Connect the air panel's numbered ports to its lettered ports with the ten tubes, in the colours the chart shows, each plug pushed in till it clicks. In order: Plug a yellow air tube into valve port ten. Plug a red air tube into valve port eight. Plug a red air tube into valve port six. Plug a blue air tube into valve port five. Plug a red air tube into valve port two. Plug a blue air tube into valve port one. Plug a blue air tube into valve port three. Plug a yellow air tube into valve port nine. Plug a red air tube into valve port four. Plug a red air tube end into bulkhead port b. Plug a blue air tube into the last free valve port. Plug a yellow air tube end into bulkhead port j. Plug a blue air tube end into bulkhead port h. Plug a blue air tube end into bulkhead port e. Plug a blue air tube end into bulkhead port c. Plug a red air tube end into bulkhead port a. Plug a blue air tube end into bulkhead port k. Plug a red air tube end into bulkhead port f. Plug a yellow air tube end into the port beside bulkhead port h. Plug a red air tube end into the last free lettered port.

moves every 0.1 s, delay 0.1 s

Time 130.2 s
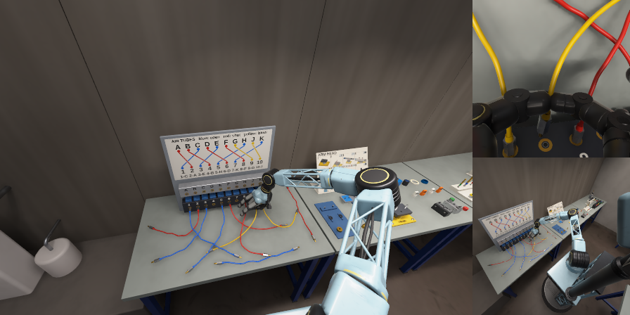C536 R533736437474597502406475476000t500489657i530595676m500506659r470594676e624615363 E491536

hold
R497498503501500500500
R495497506
R494497508
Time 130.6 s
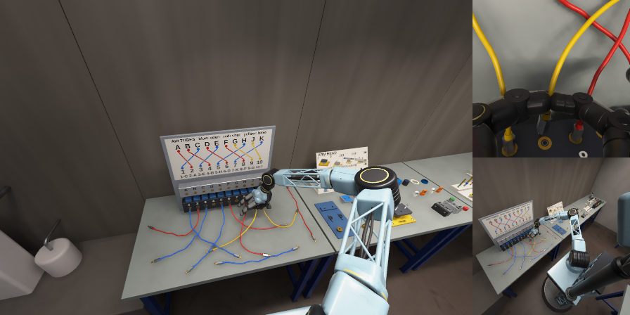C536 R532735438474597503406475476000t500489657i530595676m500506659r470594676e623615363 E491536

R494498508
R495500508
R496503507
R497504506
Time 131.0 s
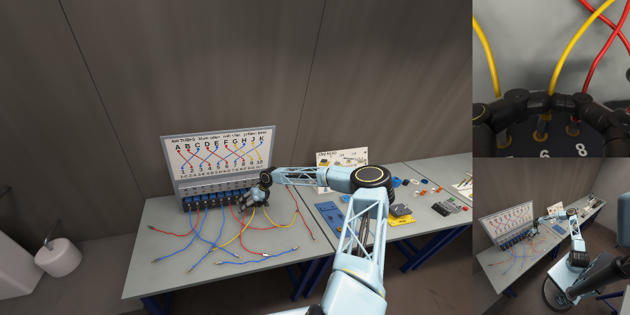C536 R530735441474597503406476476000t500489657i530595676m500506659r470594676e621615365 E491536

R499503505
R501502504e501506500
R503501502
R505501502
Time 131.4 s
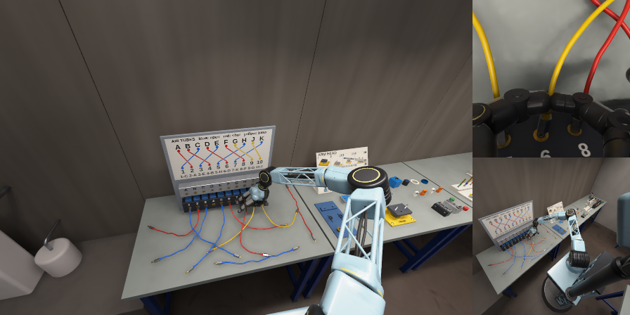C536 R530736443474597503406476476000t500489657i530595676m500506659r470594676e620617367 E491536

R505501503
hold
R502500501
hold
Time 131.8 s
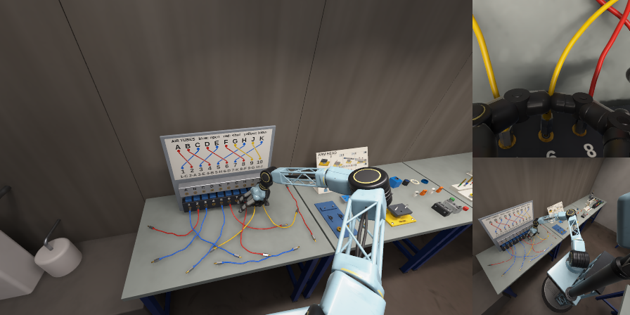C536 R531736444474597503406476476000t500489657i530595676m500506659r470594676e620618366 E491536

hold
hold
R499500504
R497500507
R496500510
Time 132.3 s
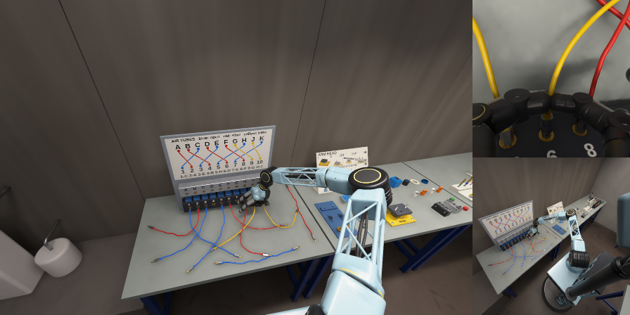C536 R531736444474597503406476476000t500489657i530595676m500506659r470594676e620618366 E491536

R497500511
R497500512
R498499513
R498500513
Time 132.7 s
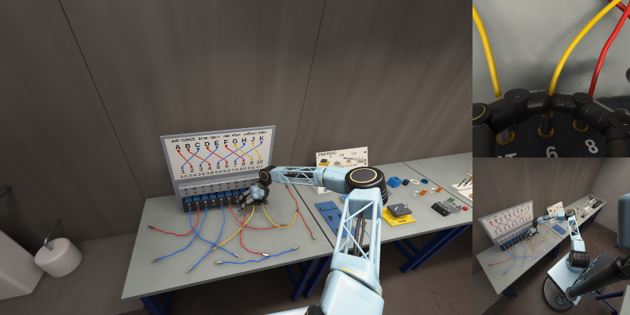C536 R530737447474597503406476476000t500489657i530595676m500506659r470594676e618619368 E491536

R498500510
R499500509
hold
hold
